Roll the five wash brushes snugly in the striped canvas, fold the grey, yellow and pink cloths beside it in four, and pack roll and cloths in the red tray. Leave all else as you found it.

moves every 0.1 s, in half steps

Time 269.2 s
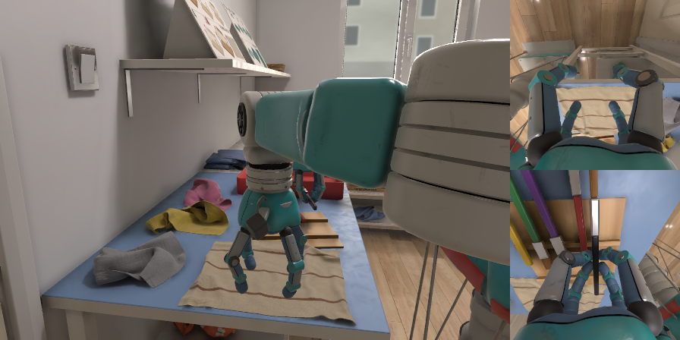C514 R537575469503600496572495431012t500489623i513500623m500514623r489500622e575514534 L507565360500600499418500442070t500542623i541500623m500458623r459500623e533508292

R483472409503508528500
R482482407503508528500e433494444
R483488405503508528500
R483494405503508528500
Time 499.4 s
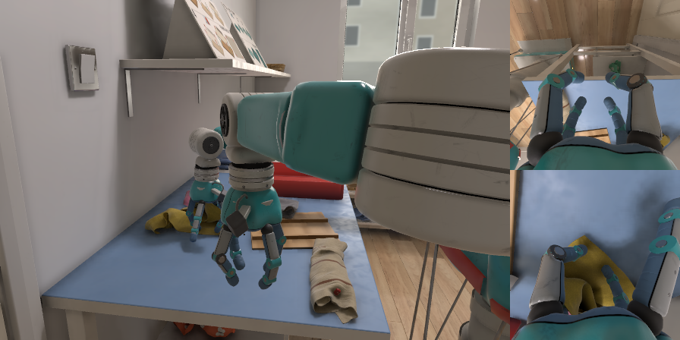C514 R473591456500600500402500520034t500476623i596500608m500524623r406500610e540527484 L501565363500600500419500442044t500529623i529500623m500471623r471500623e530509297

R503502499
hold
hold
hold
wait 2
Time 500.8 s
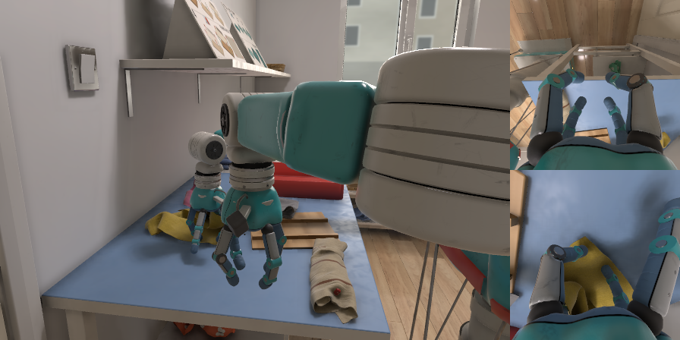C514 R476591442500600499402500519033t500477622i596500608m500523623r406500610e539527478 L501565363500600500419500442044t500529623i529500623m500471623r471500623e530509297

R512504459498500499500t500496502
R512504457497500501500
R512504457
R511506457498498499500
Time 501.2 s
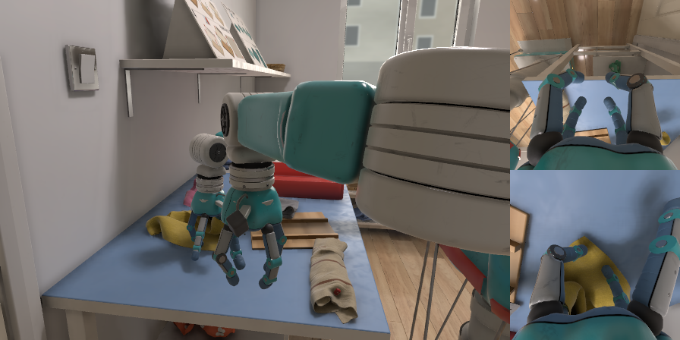C514 R478591434499600498402500519034t500477623i596500608m500524623r406500610e539527475 L501565363500600500419500442044t500529623i529500623m500471623r471500623e530509297

R511506457498498499500m500502501
R512506459
R512506457497500501500
R511506457
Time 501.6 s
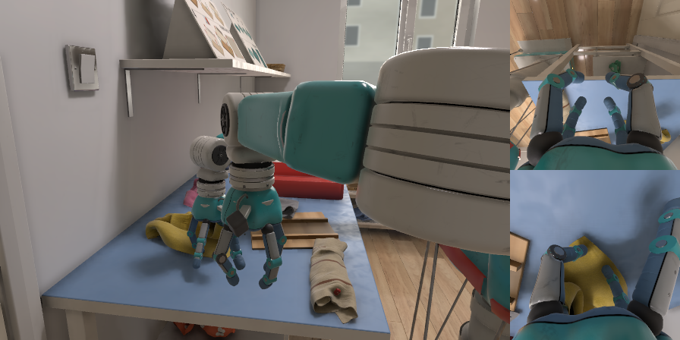C514 R480591426499600496402500519034t500476623i596500608m500524623r406500610e539527471 L501565363500600500419500442044t500529623i529500623m500471623r471500623e530509297

R511506457e501500474
R511506457498498499500e500498470
R512506457
R512506457m500501501
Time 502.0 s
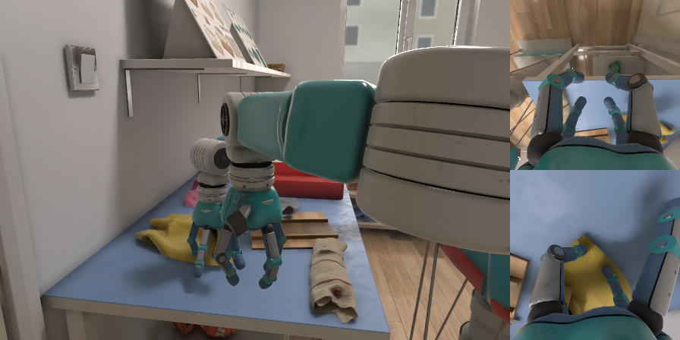C514 R482591417500600496402500518035t500476623i596500608m500524623r406500610e539527465 L501565363500600500419500442044t500529623i529500623m500471623r471500623e530509297

R512506457497500501500
R511506457
R511506457
R512506457
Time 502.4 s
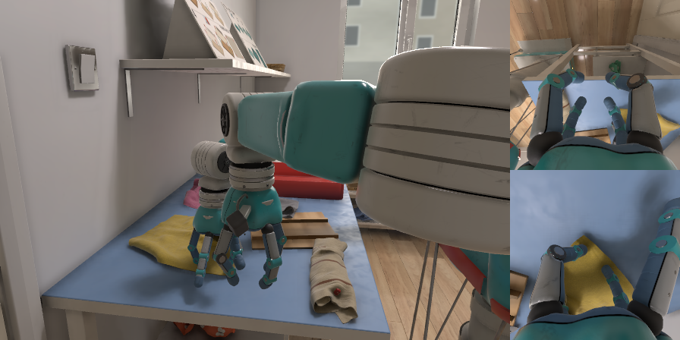C514 R483591409499600495402500518035t500476623i596500608m500524623r406500610e539527459 L501565363500600500419500442044t500529623i529500623m500471623r471500623e530509297

R512506457498498499500
R512506457
R512506457
R512506459497500501500
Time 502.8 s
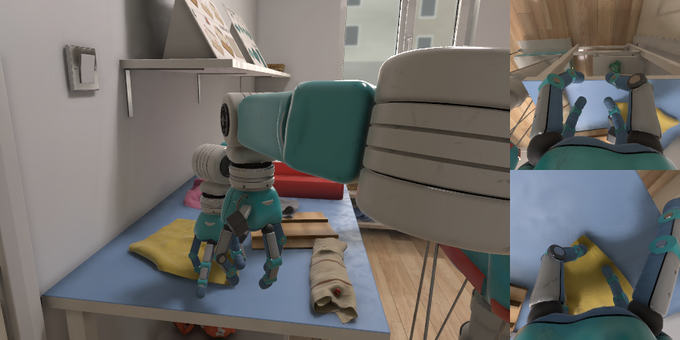C514 R485591401499600494401500517035t500476623i596500608m500524623r406500610e540528452 L501565363500600500419500442044t500529623i529500623m500471623r471500623e530509297

R509506471
hold
hold
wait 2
R503498497
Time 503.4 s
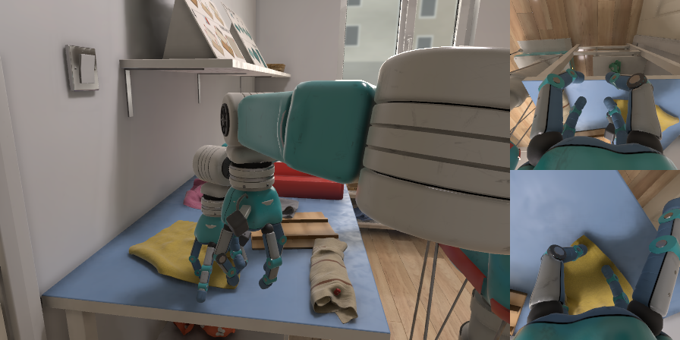C514 R486591399499600493401500517035t500476623i596500608m500524623r406500610e541528450 L501565363500600500419500442044t500529623i529500623m500471623r471500623e530509297

R503488497500496500500t500498501
R503478499500486500500
R504474500502474501500t500501500
R505480502502468501500t500502499m500499499
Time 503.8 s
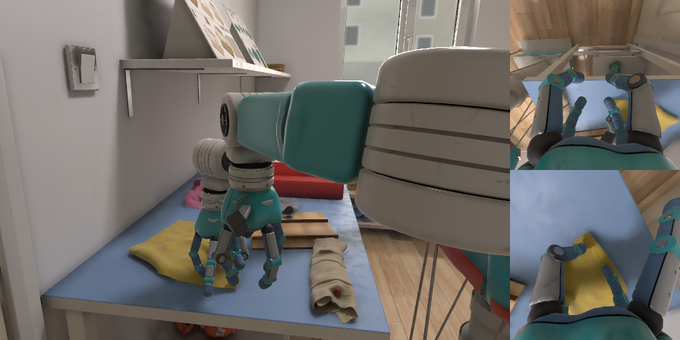C514 R487587398500600494400500504037t500474624i596500608m500525624r406500610e541526450 L501565363500600500419500442044t500529623i529500623m500471623r471500623e530509297

R505488502501466503500
R504492502501466503500
R504492502502466501500t500501500
R506492501502466501500
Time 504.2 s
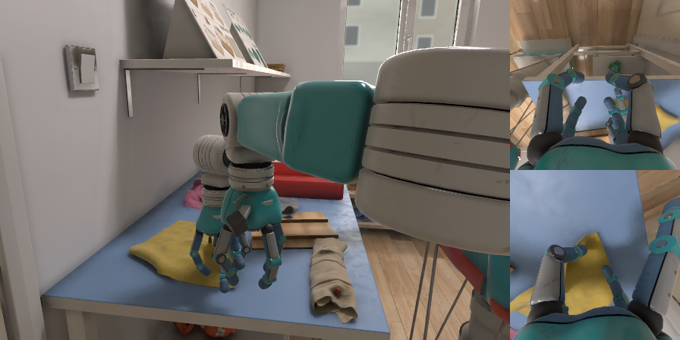C514 R487586399500600495402499479034t500476623i596500608m500524623r406500610e540526451 L501565363500600500419500442044t500529623i529500623m500471623r471500623e530509297

R505494502502466501500
R503494503502466501500e502492501
R504494502502466501500
R504494500501466503500
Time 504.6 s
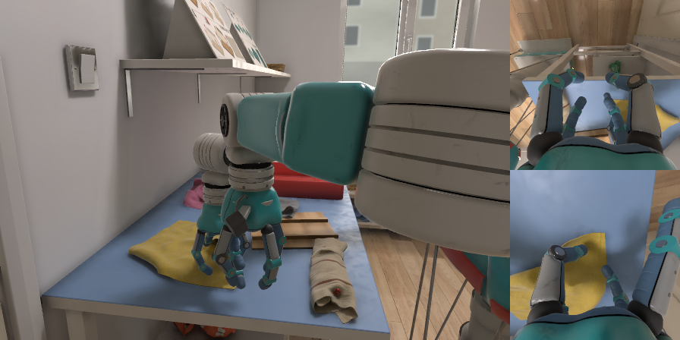C514 R488585399501600496411499455034t500477623i596500608m500524623r406500610e540524451 L501565363500600500419500442044t500529623i529500623m500471623r471500623e530509297

R506496501501466503500
R505496502502468501500
R505496502502468501500m500499500
R506496501502466501500
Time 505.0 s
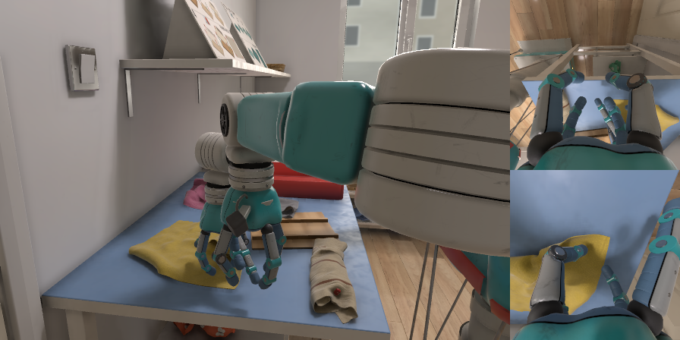C514 R489585400501600497425499434034t500477624i596500608m500523623r406500610e540524452 L501565363500600500419500442044t500529623i529500623m500471623r471500623e530509297

R505496502502466501500
R504496502502466501500
R504498502501466503500
R506498501501466503500
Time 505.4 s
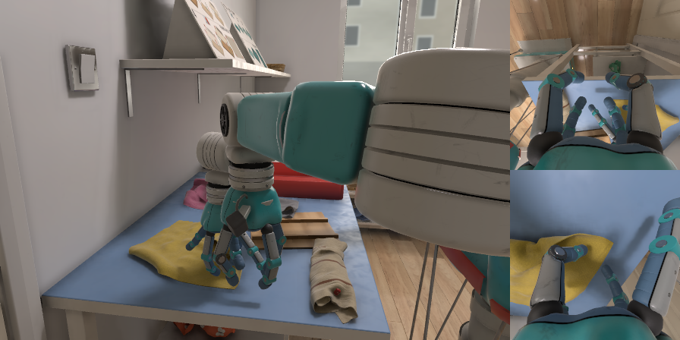C514 R489585400501600498444499417033t500477624i596500608m500523623r406500610e540525452 L501565363500600500419500442044t500529623i529500623m500471623r471500623e530509297

R505498502502468501500
R505500502502468501500
R504502502502468501500t500501500
R504504502502466501500e502496501
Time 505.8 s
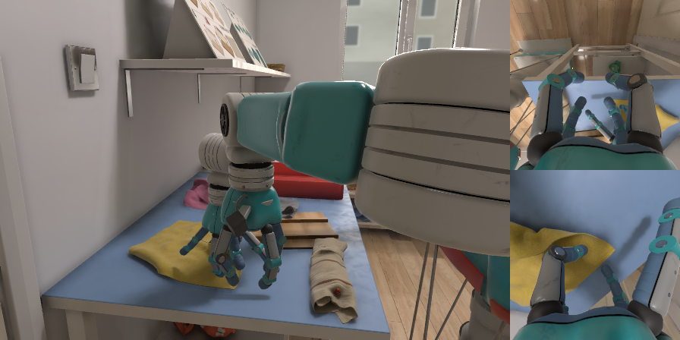C514 R490586401501600500465500406033t500477624i596500608m500523623r406500610e540525453 L501565363500600500419500442044t500529623i529500623m500471623r471500623e530509297

R504508502502468501500
R504514502501480503500
R503522499
R503522499500500500500
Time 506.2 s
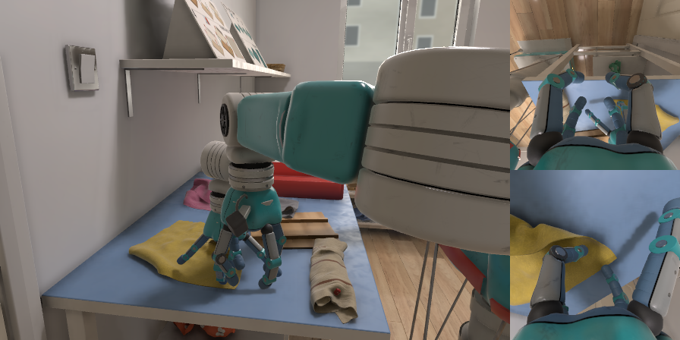C514 R490590401500600500477500403032t500477623i596500608m500523623r406500610e540526453 L501565363500600500419500442044t500529623i529500623m500471623r471500623e530509297

R503518499
R502514501
R502514501
R500514500t500499500
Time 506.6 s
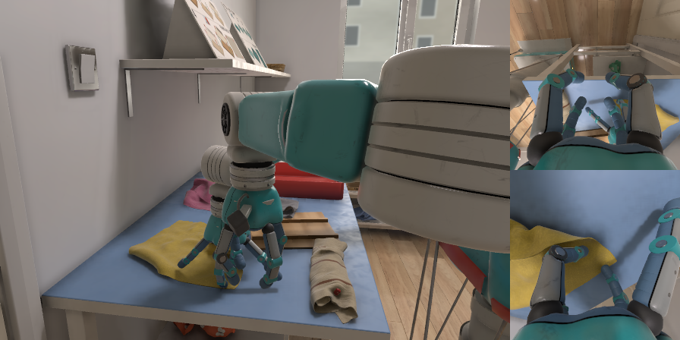C514 R490591401500600500477500403031t500478623i596500608m500522623r406500610e540527453 L502565363500600500419500442044t500529623i529500623m500471623r471500623e530509297

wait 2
Rr498500498
R502514501t500504499i498500501m500493498r499500499
R502516501498500499500t500512495i495500504m500483492r501500501
R499518502t500519491i495500504m500474485r503500503
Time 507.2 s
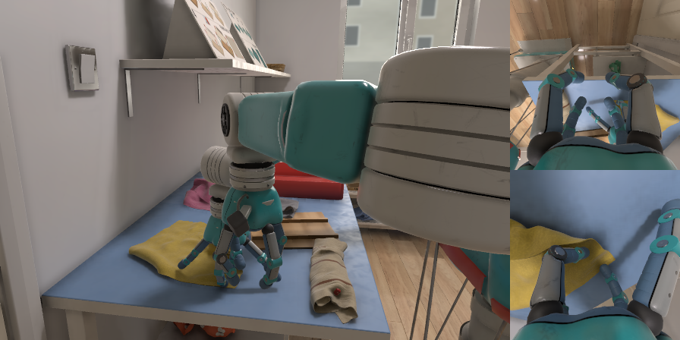C514 R490592401500600500477500403020t500483620i594500610m500516620r407500611e540528453 L502565363500600500419500442044t500529623i529500623m500471623r471500623e530509297

R500516500t500516492i495500504m500477486r505500504
Rt500510496i495500504m500484491r506500504
Rt500508497i495500504r505500504
Rt500508497i494500504r505500503
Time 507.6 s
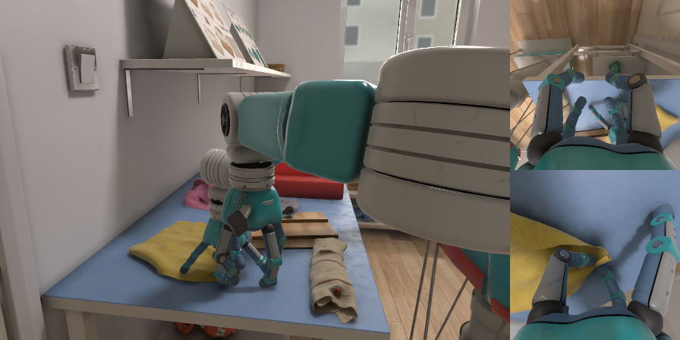C514 R490592401500600500477500403004t500492616i589500614m500509617r413500616e540528453 L501565363500600500419500442044t500529623i529500623m500471623r471500623e530509297

Rt500509496i494500504m500482489r505500503
Rt500508498i494500503m500482489r504500502
Rt500509497i494500503m500481488r505500503
Rt500510497i494500503m500480488r505500503
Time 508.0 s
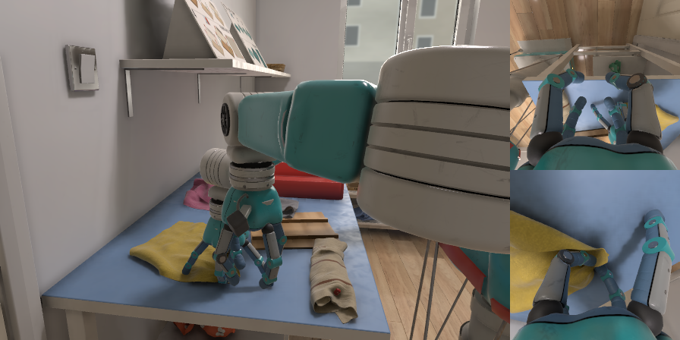C514 R490592401500600500477500403000t500494616i582500618m500507618r417500618e540528453 L502565363500600500419500442044t500529623i529500623m500471623r471500623e530509297

Rt500511495m500479486r505500503
Rt500512495i496500502m500478486
R503514499t500513494i496500502m500477485r502500501
Rm500477484
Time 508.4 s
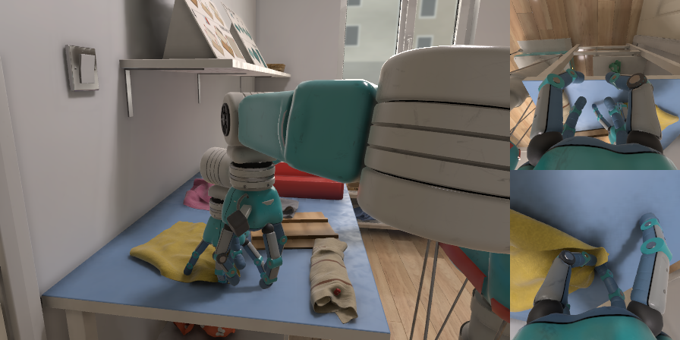C514 R490592401500600500477500403000t500495618i577500621m500508619r420500620e540528453 L502565363500600500419500442044t500529623i529500623m500471623r471500623e530509297

hold
R503518499m500476483r501500500
hold
Rt500512493r502500501
Rr503500501
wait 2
Rr502500501
R504516500
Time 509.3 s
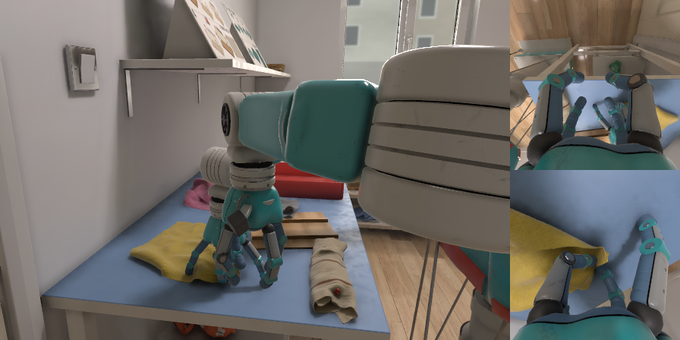C514 R490592401499600499477499403000t500495618i576500621m500508620r423500621e540528453 L502565363500600500419500442044t500529623i529500623m500471623r471500623e530509297

R508508501502502496500
R514502508502498496500
R523496523501492498500t500512492m500475482
R529490537500488500500
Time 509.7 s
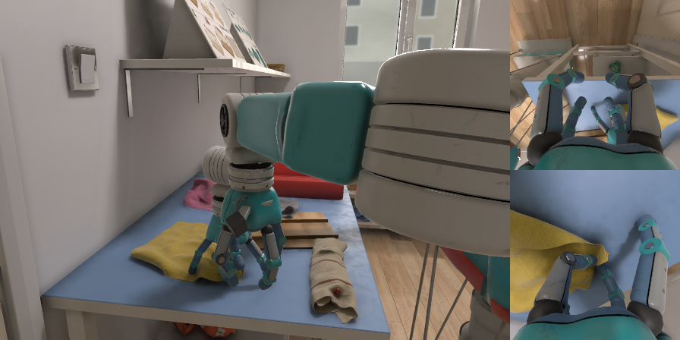C514 R492591403501600500480500402000t500495619i576500622m500508621r424500621e539527458 L501565363500600500419500442044t500529623i529500623m500471623r471500623e530509297

R530486540500488500500m500475481
R532482536500488500500t500513491
R534484532501488498500e501482553
R536484533501486498500
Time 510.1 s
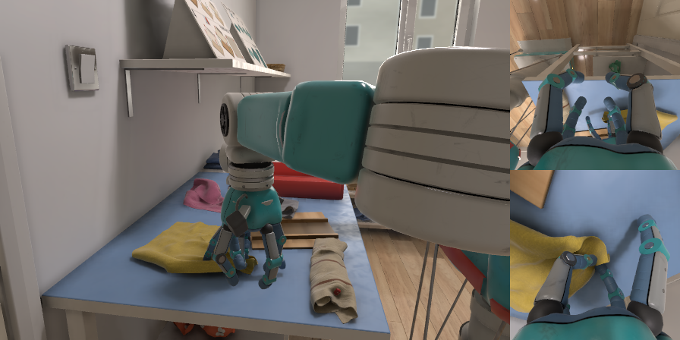C514 R499589411501600500488500401000t500495619i575500622m500508621r424500622e539525471 L501565363500600500419500442044t500529623i529500623m500471623r471500623e530509297

R537484530500486500500
R538484528500486500500
R538486528500488500500
R539488526500488500500
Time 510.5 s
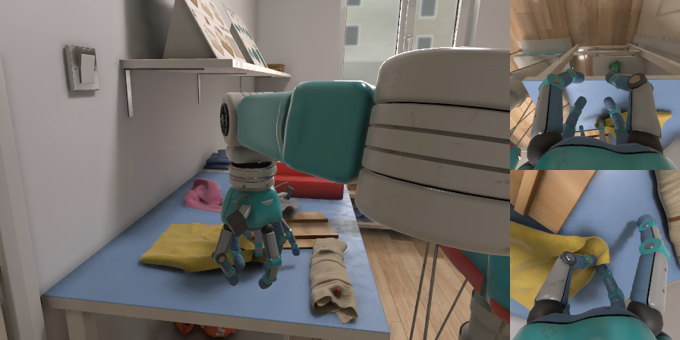C514 R506586418501600500499500400000t500495619i575500622m500508621r424500622e540522482 L501565363500600500419500442044t500529623i529500623m500471623r471500623e530509297

R542488523500486500500
R545488522500486500500
R544488519500488500500
R545488518500488500500
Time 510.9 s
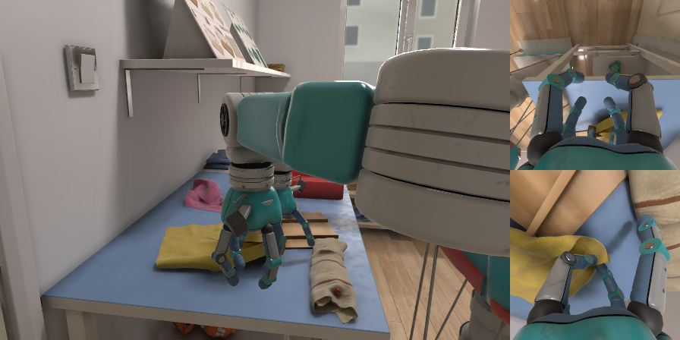C514 R515584422500600500508500400000t500495619i575500622m500508621r424500622e542520490 L501565363500600500419500442044t500529623i529500623m500471623r471500623e530509297

R546488514501486498500
R547490512501486498500
R548490510500488500500
R549490509500488500500e507486514
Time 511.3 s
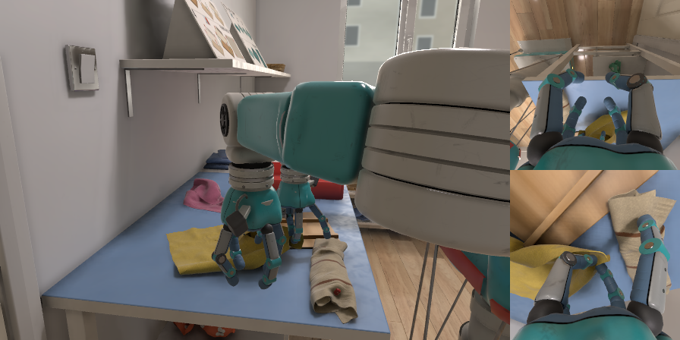C514 R525582425501600500518500402000t500495619i575500622m500508621r424500622e544519495 L501565363500600500419500442044t500529623i529500623m500471623r471500623e530509297

R548490506500486500500
R549492504500486500500
R549492502501488498500
R550492500501488498500
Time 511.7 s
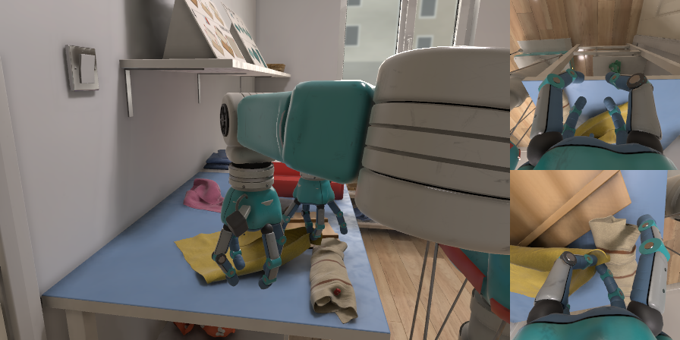C514 R535581427501600500527500404000t500495619i575500622m500508621r424500622e545517498 L501565363500600500419500442044t500529623i529500623m500471623r471500623e530509297

R549490498500486500500
R538492497500490500500
hold
R504498500500498500500
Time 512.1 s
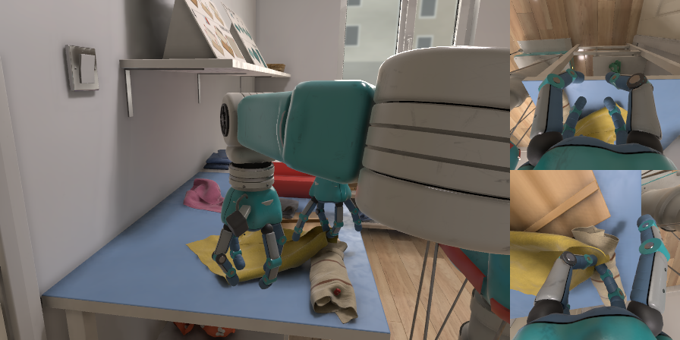C514 R542580426501600500534500406000t500495619i575500622m500508621r424500622e545516498 L501565363500600500419500442044t500529623i529500623m500471623r471500623e530509297

hold
hold
hold
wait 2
R492476499500492500500
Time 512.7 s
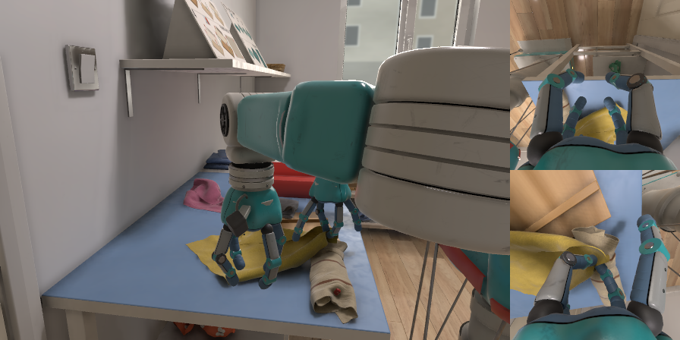C514 R542580426501600500535500406000t500495619i575500622m500508621r424500622e545516499 L501565363500600500419500442044t500529623i529500623m500471623r471500623e530509297

R484454497500484500500
R480444496501480503500
R482446496502480501500
R482444496500480500500
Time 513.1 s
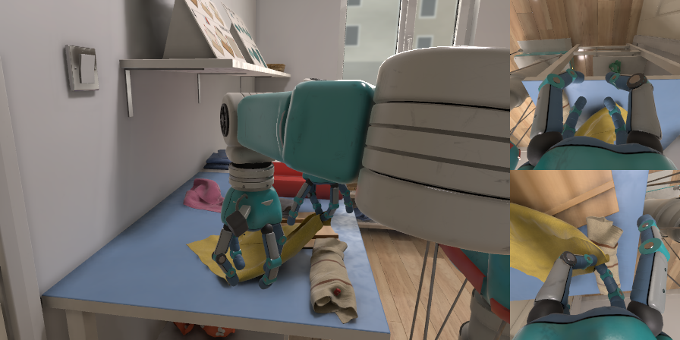C514 R538568426501600501548500412000t500495619i575500622m500508621r424500622e545510498 L501565363500600500419500442044t500529623i529500623m500471623r471500623e530509297

R483446495500478500500
R483446495500478500500
R485446495500480500500
R485444495499480502500
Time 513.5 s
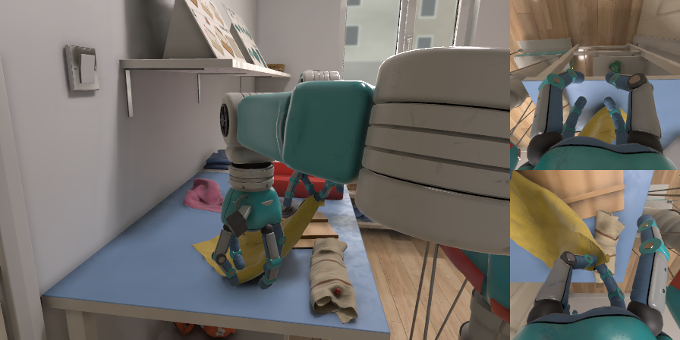C514 R534557425501600500561500421000t500495619i575500622m500508621r424500622e546506496 L501565363500600500419500442044t500529623i529500623m500471623r471500623e530509297

R485444495499480502500e504470491
R484444493500480500500
R484444493500480500500
R485446494502480501500
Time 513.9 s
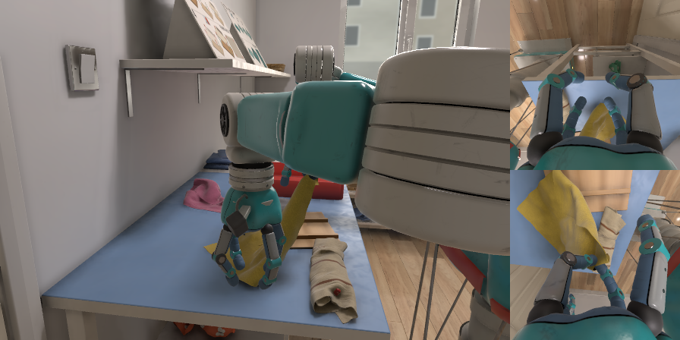C514 R530546423501600500572500431000t500495619i575500622m500508621r424500622e546500494 L501565363500600500419500442044t500529623i529500623m500471623r471500623e530509297

R485446495502480501500
R485444494500480500500
R485444494499480502500
R487444494499480502500
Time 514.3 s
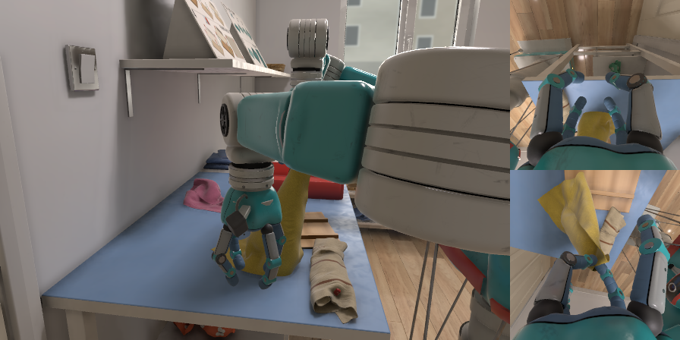C514 R526534422500600500582500442000t500495619i575500622m500508621r424500622e547496491 L501565363500600500419500442044t500529623i529500623m500471623r471500623e530509297

R488444492500480500500e504476482
R488446492500480500500e509464480
R486446492502480501500e513456480
R485444494502480501500e512462479
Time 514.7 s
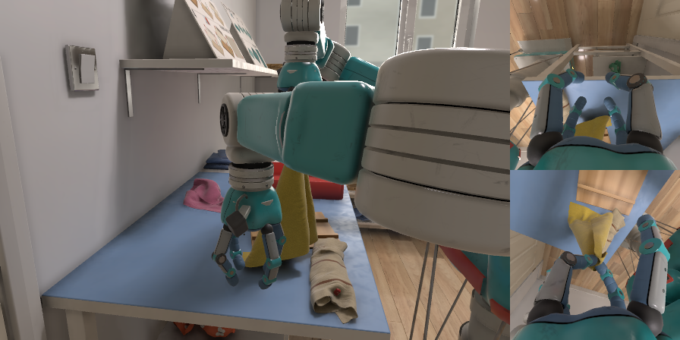C514 R523523420500600501589500455000t500495619i575500622m500508621r424500622e548488487 L501565363500600500419500442044t500529623i529500623m500471623r471500623e530509297

R488444492500480500500e512464477
R488446492499480502500e514464478
R486444492499480502500e518460475
R488442492500480500500e517460471
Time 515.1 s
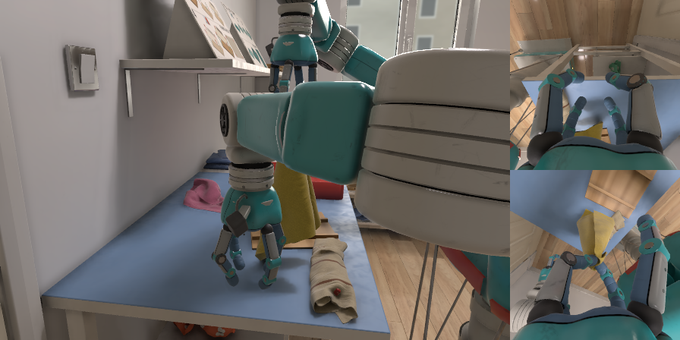C514 R520512419500600500595500469000t500495619i575500622m500508621r424500622e551480481 L501565363500600500419500442044t500529623i529500623m500471623r471500623e530509297

R490448493500480500500e517462471
R494466495
hold
hold
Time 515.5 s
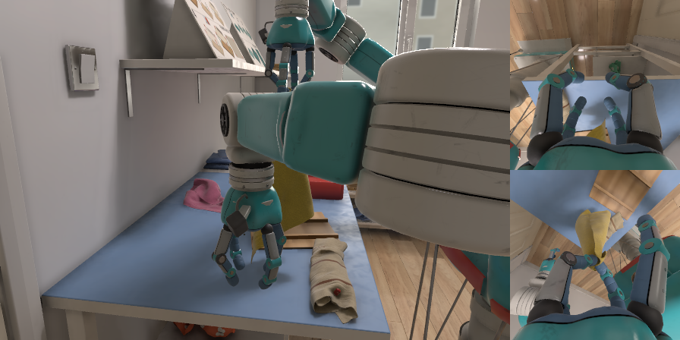C514 R518506418500600500597500476000t500495619i575500622m500508621r424500622e554475477 L501565363500600500419500442044t500529623i529500623m500471623r471500623e530509297

hold
hold
hold
hold
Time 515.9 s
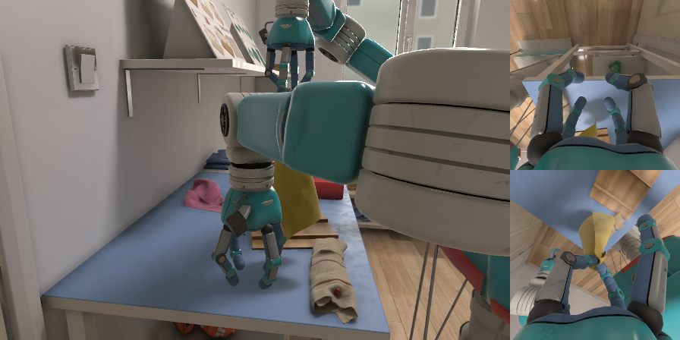C514 R518506418500600500597500476000t500495619i575500622m500508621r424500622e554475477 L501565363500600500419500442044t500529623i529500623m500471623r471500623e530509297

hold
hold
hold
hold
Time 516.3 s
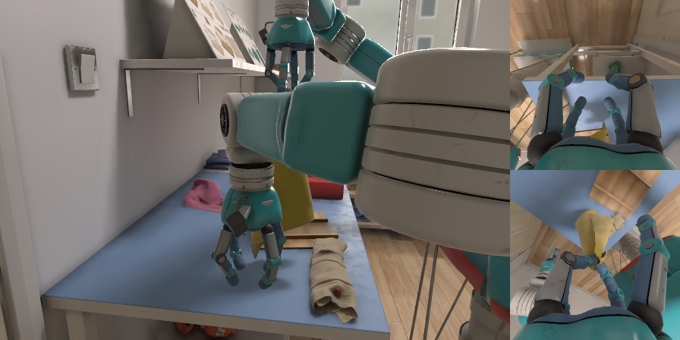C514 R518506418500600500597500476000t500495619i575500622m500508621r424500622e554475477 L501565363500600500419500442044t500529623i529500623m500471623r471500623e530509297

hold
hold
hold
hold
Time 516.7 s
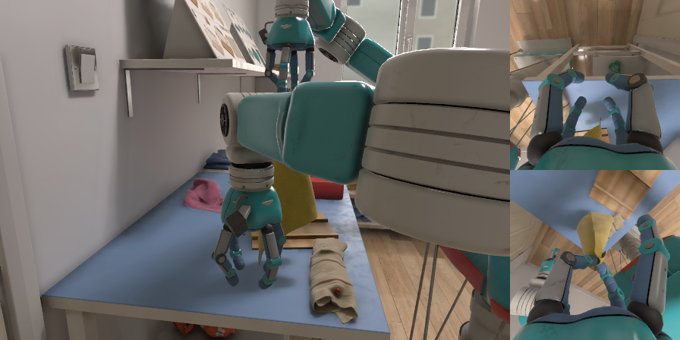C514 R518506418500600500597500476000t500495619i575500622m500508621r424500622e554475477 L501565363500600500419500442044t500529623i529500623m500471623r471500623e530509297

hold
hold
hold
hold
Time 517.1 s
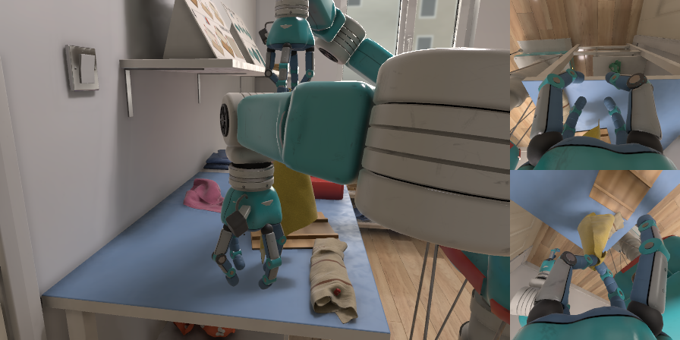C514 R518506418500600500597500476000t500495619i575500622m500508621r424500622e554475477 L501565363500600500419500442044t500529623i529500623m500471623r471500623e530509297

hold
hold
hold
hold
